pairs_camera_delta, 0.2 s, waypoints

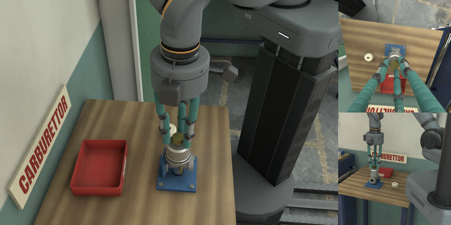R 19 48 663, 0 73 68, 69 49 -53, 34. Base. Camera 619, 0 -73 -68

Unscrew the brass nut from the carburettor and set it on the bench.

rotation rx=+0.1 ry=+20.1 rz=+18.8 | base forward=+0 left=+0 turn_left=+0.0
